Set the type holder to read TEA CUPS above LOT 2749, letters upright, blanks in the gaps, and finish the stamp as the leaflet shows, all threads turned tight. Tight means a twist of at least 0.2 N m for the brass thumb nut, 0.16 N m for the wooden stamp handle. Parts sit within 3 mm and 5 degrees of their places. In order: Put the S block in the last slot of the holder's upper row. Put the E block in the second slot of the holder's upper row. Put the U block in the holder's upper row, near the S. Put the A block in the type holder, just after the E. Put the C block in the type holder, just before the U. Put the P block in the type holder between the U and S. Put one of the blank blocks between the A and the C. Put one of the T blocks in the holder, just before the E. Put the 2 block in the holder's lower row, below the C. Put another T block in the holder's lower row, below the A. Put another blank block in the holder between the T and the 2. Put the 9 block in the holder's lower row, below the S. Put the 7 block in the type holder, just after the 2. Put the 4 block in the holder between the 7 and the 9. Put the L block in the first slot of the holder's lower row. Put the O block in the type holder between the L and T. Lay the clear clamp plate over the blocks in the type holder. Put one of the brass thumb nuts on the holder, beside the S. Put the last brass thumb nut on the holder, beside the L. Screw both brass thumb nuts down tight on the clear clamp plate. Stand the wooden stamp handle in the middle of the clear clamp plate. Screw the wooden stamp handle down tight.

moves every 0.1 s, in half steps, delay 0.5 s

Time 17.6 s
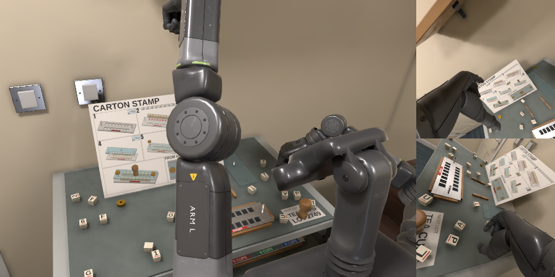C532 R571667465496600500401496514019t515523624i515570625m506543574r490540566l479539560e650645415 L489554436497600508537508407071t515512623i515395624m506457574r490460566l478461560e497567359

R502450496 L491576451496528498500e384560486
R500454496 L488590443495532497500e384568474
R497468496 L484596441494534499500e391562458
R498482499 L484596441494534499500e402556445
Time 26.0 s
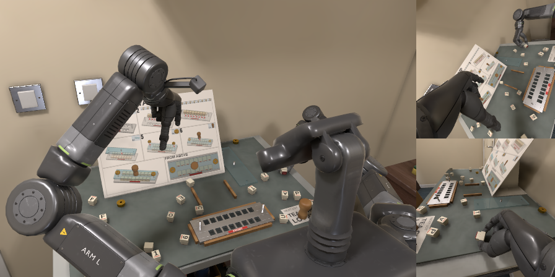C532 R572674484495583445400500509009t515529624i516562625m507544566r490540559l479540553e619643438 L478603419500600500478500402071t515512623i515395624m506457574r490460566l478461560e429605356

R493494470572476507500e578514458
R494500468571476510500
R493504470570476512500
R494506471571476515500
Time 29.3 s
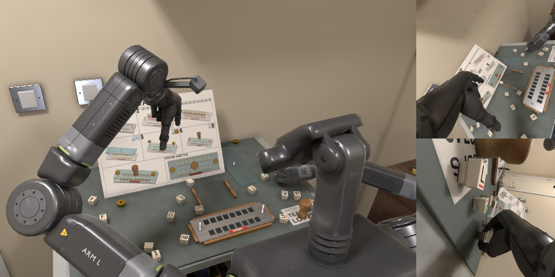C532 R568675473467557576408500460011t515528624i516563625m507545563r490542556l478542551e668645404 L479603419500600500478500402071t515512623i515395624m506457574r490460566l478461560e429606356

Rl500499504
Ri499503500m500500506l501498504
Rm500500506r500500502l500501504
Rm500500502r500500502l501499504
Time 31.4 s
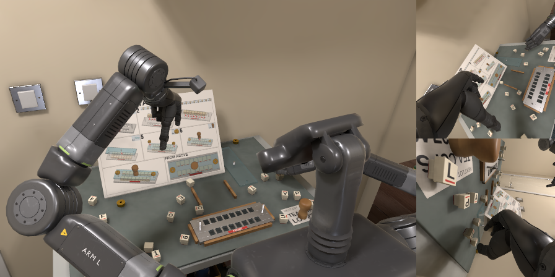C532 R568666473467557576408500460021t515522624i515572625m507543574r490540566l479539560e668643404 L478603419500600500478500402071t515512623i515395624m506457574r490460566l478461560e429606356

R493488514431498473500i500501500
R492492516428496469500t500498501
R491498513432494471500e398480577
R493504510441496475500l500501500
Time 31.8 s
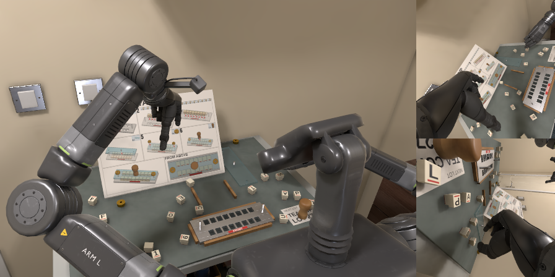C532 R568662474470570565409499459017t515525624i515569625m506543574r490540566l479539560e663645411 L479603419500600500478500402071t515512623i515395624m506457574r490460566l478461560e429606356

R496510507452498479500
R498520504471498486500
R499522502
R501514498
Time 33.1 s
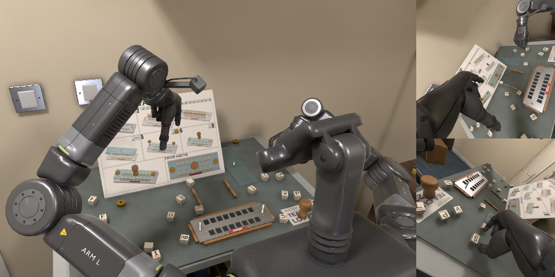C532 R566667476496600498410496457018t515523625i516570625m506543574r490540566l478539559e633645433 L478603419500600500478500402071t515512623i515395624m506457574r490460566l478461560e429605356

R502516496
R499506497
hold
R499498497
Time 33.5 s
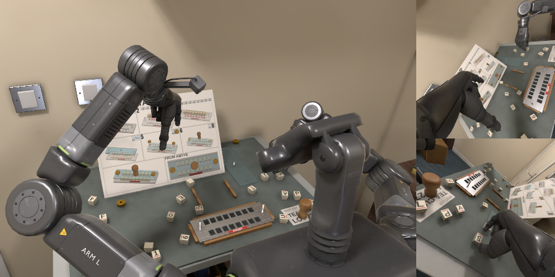C532 R567672475496600499410496457018t515523625i516570625m506543574r490540566l478539559e635647432 L478603419500600500478500402071t515512623i515395624m506457574r490460566l478461560e429605356

hold
Rt500504500i499499501 Lt500497501i500508502
Rt500506500i499497501 Lt500492501i500513501
Rt500506500i500496500 Lt500489501i500516501
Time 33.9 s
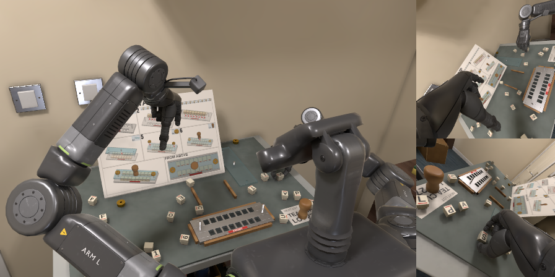C532 R567675475496600499410496457018t515523625i516570625m506543574r490540566l478539559e635648431 L478603419500600500478500402071t515512623i515395624m506457574r490460566l478461560e429605356

Rt500505500i500493500 Lt500489501i500512500
Rt500505500i501492500 Lt500488500i500512500
Rt500505500i500494500 Lt500488500i500513500
Rt500504499i500496499 Lt500489500i500512500
Rt501508497i501492497m500500498r500500498l501500499 Lt500489500i500511500
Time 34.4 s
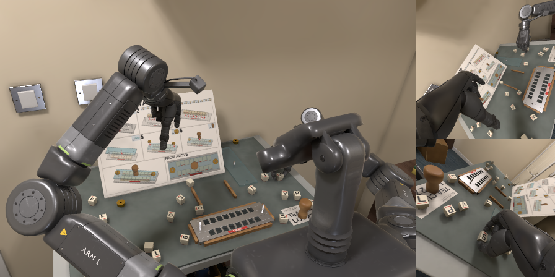C532 R567675475496600498410496457014t515527625i515569626m506543574r490540566l478539559e635648431 L478603419500600500478500402061t515507624i515405626m506457574r490460566l478461560e429605356

Rt501512496i502488496m501500497r500500497l501500497 Lt500489500i500505500
Lt500490500i500505500
Rt501513496i502488496m500500497r500500497 Lt500499500i500501500
Rm500500497r500500497l501501498 Lt500499499i500507499m500500499r500500499l501500499
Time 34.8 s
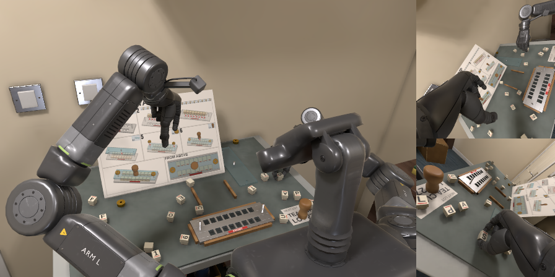C532 R567675475496600499410496457009t515530625i515565627m506543574r490540566l478539559e635648431 L478603419500600500478500402039t515493625i515421625m506457574r490460566l478461560e429605356

Rm500500497l501501498 Lt500499500i500501500m500500501l501500500
Rt501512497m500500497r500500497l500501498 Lm500500501
Lt500494499i500503499m500500499r500500499l500500499
Rm500500497r500501497l500500498 Lt499496500i499499500m500499500r500500501l500501500
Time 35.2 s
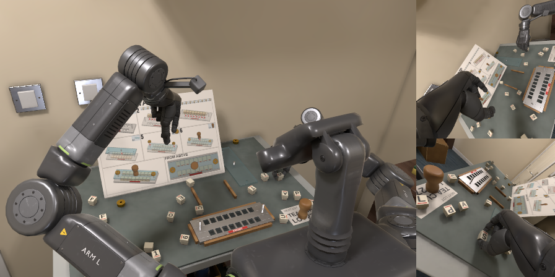C532 R567675475496600498410496457008t515531624i516564626m507543571r490540563l479539557e635648431 L478603419500600500478500402023t515481625i516428625m506457574r490460566l478461560e429605356

R501496498 Lt500496499i500503499r501500500l500500499
R501486498i501488497m500500497r500501498l500501498 L500504500500508500500t500500501i499498501m500500501r500500501l500500501
R499472497500498500500 L501514503500516500500
R493450492500492500500 L502530510500530500500
R486434482500484500500t501513496m500501499r500501499l500501499 L503544517503546499500
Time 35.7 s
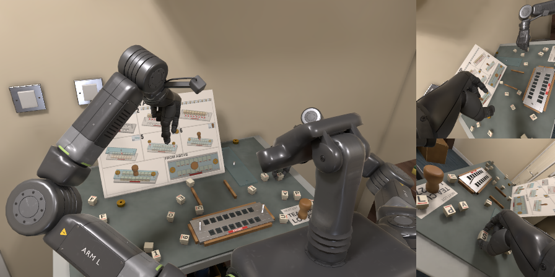C532 R567675475496600498410496457008t515531624i516564625m507544567r490540559l479540554e635648431 L478603419500600500478500402018t515478624i516432625m506457573r490460565l479461559e429605356

R471442459500462500500e465474521 L503558521503562499500
R457466439500440500500e451480523 L502566523501570498500
R449484428501430498500e446478523 L505572527501576498500
R447494427501428498500e450466520 L506572529501578498500
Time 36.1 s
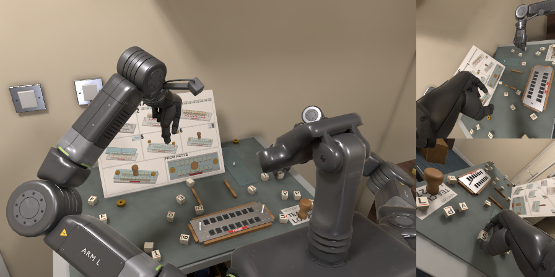C532 R567672475496600498410496456008t515531624i515564626m507544564r490541557l478541552e634646433 L479605420500600500470500405018t515477625i515430626m506457574r490460566l478461560e428609356

R449498426498428499500e448460519 L506574528501578498500
R449498426497428501500e443456516 L506572528503578499500
R448498425499428502500e437454514 L506572528503578499500
R448500425500426500500e430450510 L506572528501578498500
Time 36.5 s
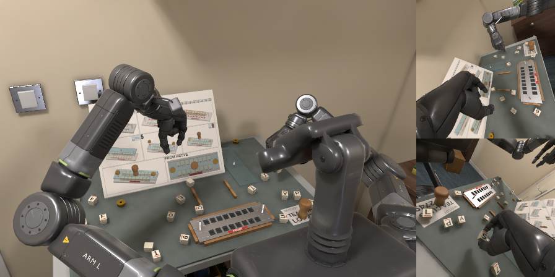C532 R560662465496600497429496430008t515531624i515564626m507544563r490542556l478542551e626641437 L479618425501600500431501428018t515477625i515430626m506457574r490460566l478461560e428621361

R449504428500428500500e425448508 L506574528500578500500e550500553
R452508434500434500500e426450501 L506572528500578500500e550474549
R464522447498450499500e440462500 L506570528501576498500e560468550
R476536462498466499500e459486498 L507568526501572498500e570476552
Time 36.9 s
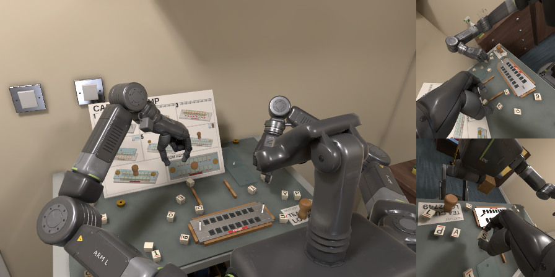C532 R549662450499600496475496403008t515531624i515564626m507544563r490542556l478542551e614632440 L481634432503600500403503477018t515477625i515430626m506457574r490460566l478461560e435630371

R489536481499482502500e478506500 L509566522502562501500e570476548
R498526495 L506558519502548501500e562472537
R501512498 L502542510502528501500e539484521
L500530500e514502512
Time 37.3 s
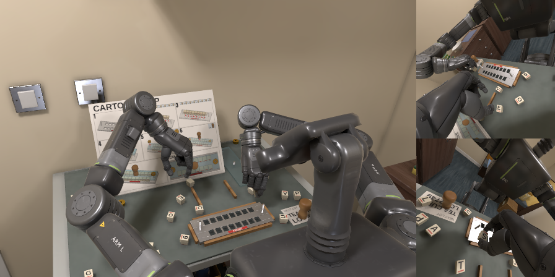C532 R538664435501600496526496403008t515531624i515564626m507544563r490542556l478542551e600622441 L482651438504600498406504534018t515477625i515430626m506457574r490460566l478461560e446628382

L499514497
hold
hold
R503498499
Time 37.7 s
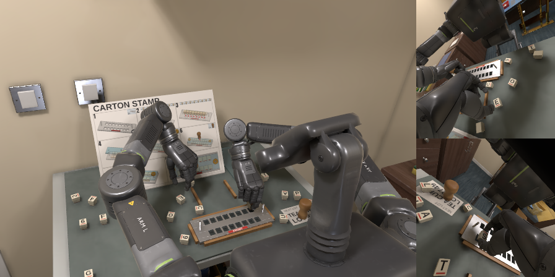C532 R536671432501600496537495407008t515531624i515564626m507545563r490542556l478542551e597623441 L483664443503600496428505569018t515477625i515430626m506457574r490460566l478461560e457623390

L502498496
hold
R501498498
R503498499
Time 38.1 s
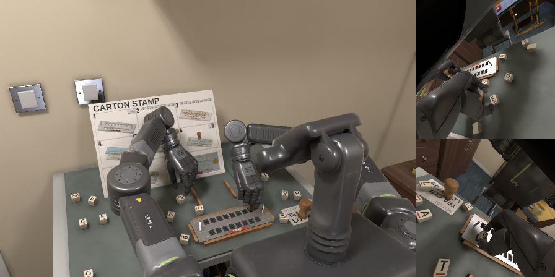C532 R536671432501600496536495407008t515531624i515564626m507545563r490542556l478542551e597623441 L483667443503600497429504570018t515477625i515430626m506457574r490460566l478461560e457624390

hold
hold
Rt500512497i502487496m500501499r499501499
hold
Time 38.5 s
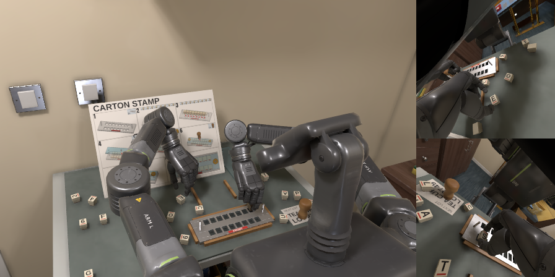C532 R536671432501600496536495407008t515531624i515564626m507545563r490542556l478542551e597623441 L483667443503600497429504570018t515477625i515430626m506457574r490460566l478461560e457624389

L502500496
L500506496
R500500500 L500508496
R500500500499498502500 L500510496501502498500
R501500498 L500510496
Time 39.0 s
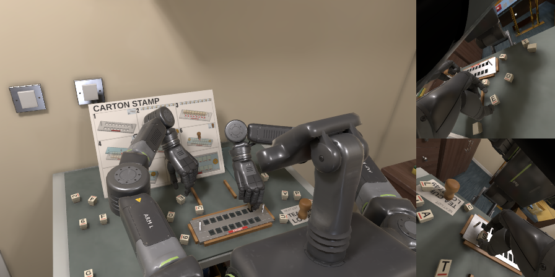C532 R537671432501600495536495407009t515531624i515564626m507545563r490543556l478542551e598623441 L483667443503600497429504570018t515477625i515430626m506457574r490460566l478461560e457624389

R501500498 L500510496500500500500
L500508496
R501500498 L500510496
L500510496
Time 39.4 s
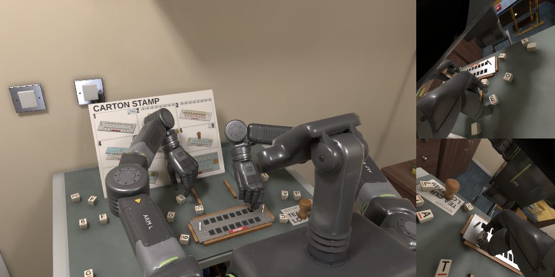C532 R537671432501600495536495407009t515531625i515564625m507545562r489543556l478542551e598623441 L483669443503600497429504570018t515477625i515430626m506457574r490460566l478461560e457625389

L500510496
R501500498 L499508497
R501502498 L501510498
R501502498 L502510496
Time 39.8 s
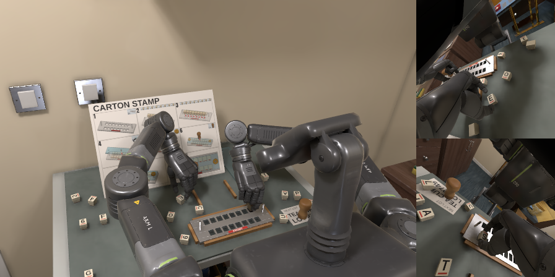C532 R537671432500600495537495407009t515531625i515564625m507545562r489543556l478542551e598624441 L483671442503600497429505571018t515477625i515430626m506457574r490460566l478461560e456626389

R501504498
R501506498
R501508498
R501504498
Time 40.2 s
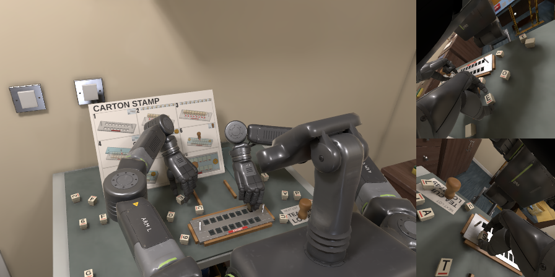C532 R537672432500600495537495407009t515531625i515564625m507545562r489543556l478542551e598624441 L482673442503600497429505570018t515477625i515430626m506457574r490460566l478461560e456627389

R501498498
hold
hold
hold
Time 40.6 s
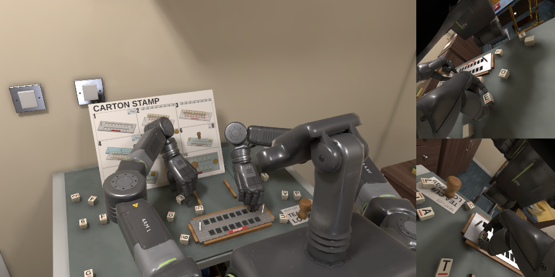C532 R537673432500600495537495407009t515531625i515564625m507545562r489543556l478542551e598625441 L483675442503600497429505570018t515477625i515430626m506457574r490460566l478461560e455628389

hold
Rt502512496
hold
L501490498
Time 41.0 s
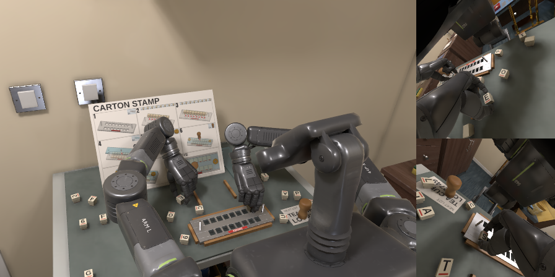C532 R537673432500600495537495407009t515531625i515564625m507545562r489543556l478542551e598625441 L483675442503600497429505570018t515477625i515430626m506457574r490460566l478461560e455628389

L501482498
L501490498
L502508496
L502512496
L499506497
hold
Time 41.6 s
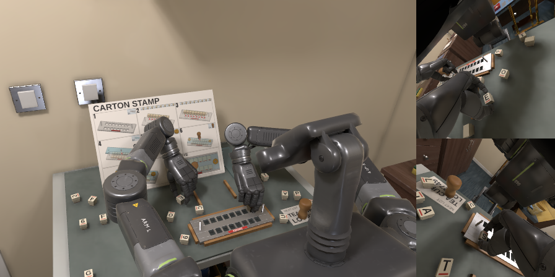C532 R537673432500600495537495407009t515531624i515564625m507545562r489543556l478542551e598625441 L483674442503600497429505571018t515477625i515430626m506457574r490460566l478461560e455627389

hold
Rt501511497i502490497 Lt500497500i500503500
Rt501504499i501496499 Lt500493500i500506500
Rt500499500i500501500 Li500507500
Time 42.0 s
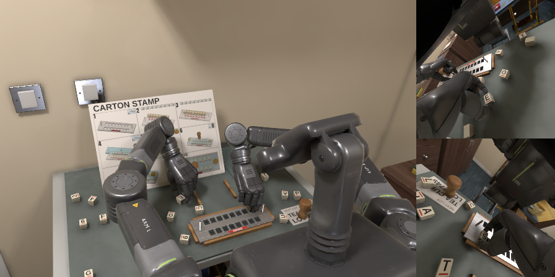C532 R537673432500600495537495407009t515531624i515564625m507545562r489543556l478542551e598625441 L483675442503600497429505571018t515477625i515430626m506457574r490460566l478461560e455628389

Lt500494500i501507500
Rt500498500i500501500 Lt500495500i501507500
Rt500498500i500502500 Lt500496499i500505499
Rt500496500i500503500 Lt501491497i501509497m500500498r500500498l501500498
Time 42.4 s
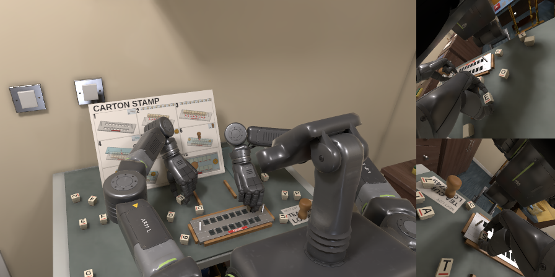C532 R537673432500600495537495407009t515531624i515564626m507545562r489543556l478542551e598625441 L483675442503600497429505570015t515474625i515432626m506457574r490460566l478461560e455628389

Rt500497500m500500501r500500501 Lt501487495i502513495m500500497r500500497
Rm500499505r500499502l500499501 Lt501487496i502512496l501500497
Rm500498507r500498506l501497504 Lt501486496i502513496m500500497r500500497l501500497
Rm500498507r500499504l501497506 Lt501487497m500500497r500500497
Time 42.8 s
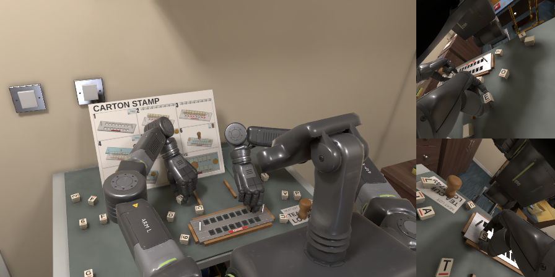C532 R537673432500600495537495407013t515528624i515566626m507545562r489543556l478542551e598625441 L483675442503600497429505570009t515471625i515436627m506457574r490460566l478461560e455628389

Rr501497505l500499504 L502488496m500500497l501500498
Ri500499500m500499504r501498503l500500503 L502474496m500500497r500500497l500500498
R501488498m500500502r500499503 L504456495500492500500
R501474498m500500502r500500502l501499503 L508442493500480500500m500500497r500499497l500500498
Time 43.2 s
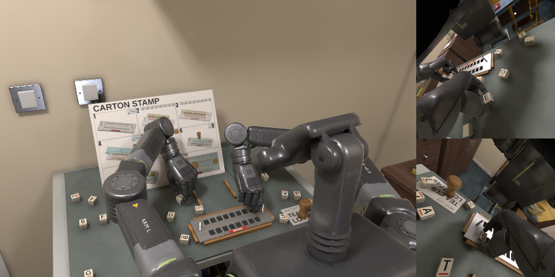C532 R537673432500600495537495407016t515526624i515569626m507544566r490542558l478541553e598625441 L483675442503600497429505570008t515470624i516438626m506457571r490460563l479461557e455628389

R509454504502506501500m499501502l501500502 L512446486500460500500e459476471
R522436513503516499500r500500502 L517464479500438500500m500500497r500499498l500499498e432484449
R552438530503534499500r500501501 L521480475500426500500e424496438
R583450550504550500500r500501501 L525488477501422498500m500499498r500499498e425498430
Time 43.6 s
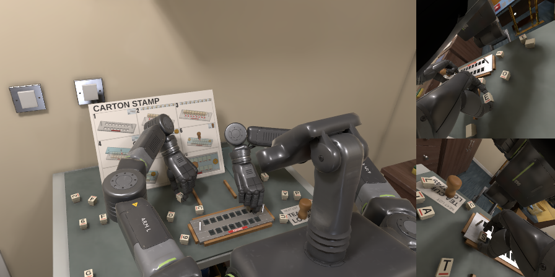C532 R537673432500600495537495407015t515526624i515569626m507543571r491539563l478540557e598625441 L483672442503600497429505570008t515470625i516438626m506456568r490460560l479461555e455627389

R588466552504552500500m500500501 L527492477501424498500e434494430
R577476547505548498500 L527496477501424498500m500499499l500499499e442492432
R553482533504534497500 L525498477501422498500r499499499e452486434
R531488518501520498500 L523498476501422498500e459476433
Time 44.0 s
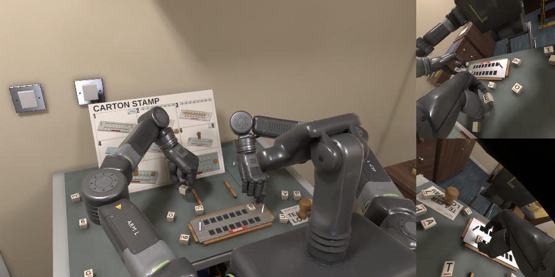C532 R542662436500600497525497403015t515526624i515568626m506543573r490539565l479539559e605619440 L486662438503600498407504535008t515470625i516438626m506456564r490459558l479460552e442623379

R514494507500510500500 L521498475501424498500e472466444
L523500476501424498500e483458454
L524498478501428498500e493440463
L523498480501434498500e507436477
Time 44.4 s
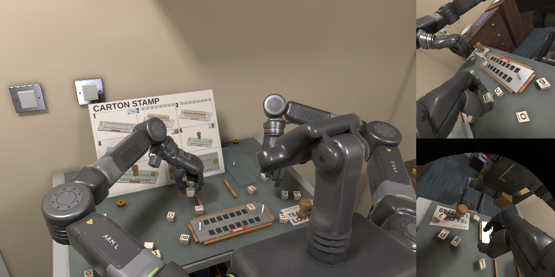C532 R558656446500600500491500400015t515526624i515568626m506543574r490540566l479539559e623617437 L492662434503600501402504480009t515470625i515438626m506455563r490458556l478459551e430620364

L521498479500436500500
L521500479500436500500e518460504
L520500481500436500500e513492520
L522500482500430500500e524494538
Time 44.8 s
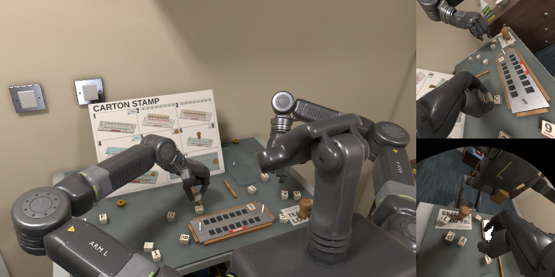C532 R560656447500600500487500401015t515526624i515568626m506543574r490540566l479539559e625617437 L496662430503600503427504432009t515470625i515438626m506455563r490458556l478459551e426610354

L523502480500426500500e542478552
L526504479500426500500e554464558
L526510479500428500500
L520522483502442501500
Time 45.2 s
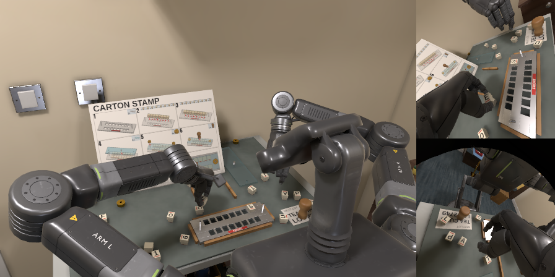C532 R560656447500600500487500401015t515526624i515568626m506543574r490540566l479539559e625617437 L501662426501600504465504406009t515470625i515438626m506455563r490458556l478459551e429602354

L512530488502458501500
L504532491500476500500
L501526494
L500514496
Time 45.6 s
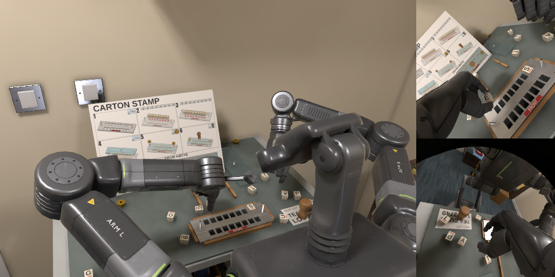C532 R560656447500600500487500401015t515526624i515568626m506543574r490540566l479539559e625617437 L506664422499600504517504402009t515470625i515438626m506455563r490458556l478459551e439597365

hold
hold
hold
L500500500497498501500
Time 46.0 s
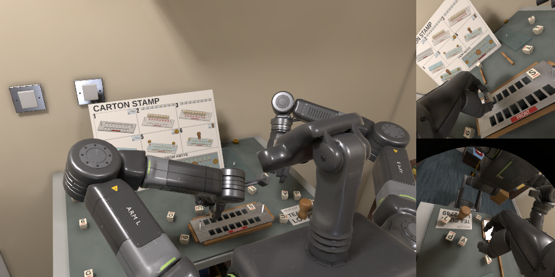C532 R560656448500600500487500401015t515526624i515568626m506543574r490540566l479539559e625617437 L507670420498600505537505407009t515470625i515438626m506455563r490458556l478459551e445598373

L499500502496498503500
L499502502496498503500
L500502500499498502500
L499504497
L499504497
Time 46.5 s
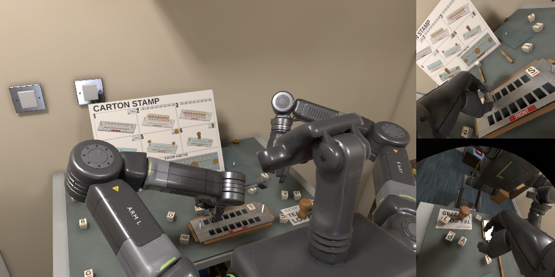C532 R560656447500600500487500401015t515526624i515568626m506543574r490540566l479539559e625617437 L508671420498600504537505407009t515470625i515438626m506455563r490458556l478459551e446599373

L499504497t502486496i501512496r500499500l500499500
L499504497
L499506497
L499506497e505500503
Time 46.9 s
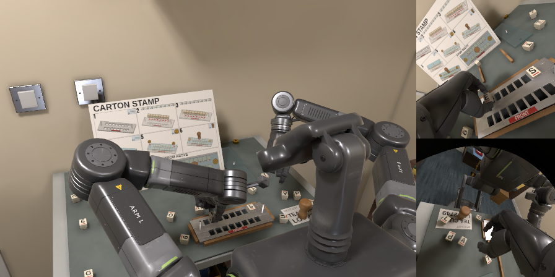C532 R560656447500600500487500401015t515526624i515568626m506543574r490540566l479539559e625617437 L508672421496600503538504408009t515470625i515438626m506455563r490458556l478459551e447599375

L501504498
L499498497
hold
hold
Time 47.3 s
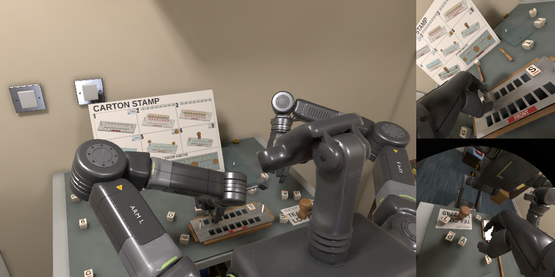C532 R560656447500600500487500401015t515526624i515568626m506543574r490540566l479539559e625617437 L507673421496600503538504408009t516470625i515438625m506455563r490457556l478458551e447599375

hold
hold
hold
R499488497 Lt501490498i501509498
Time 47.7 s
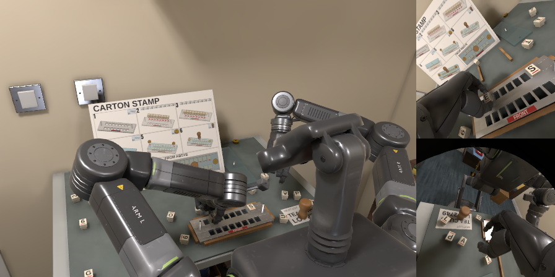C532 R560656447500600500487500401015t515526624i515568626m506543574r490540566l479539559e625617437 L507673421496600503538504408009t516470624i515437625m506455563r490457556l478458551e447599375

R499476497 Lt500497499i500503499
R499458497 Lt500501500i500499500
R499440497 L499496497t500501500i500499500
R499424497e487464496 L499486497t500502500i500498500
R499414497e482460496 L503474499t500502500i500498500
R499422497e484454492 L514454498500504500500t500504500i500496500e500492496
R499436497e486446487 L534444499500508500500t500503500i500497500m500500502r500501501l500501501e512478499
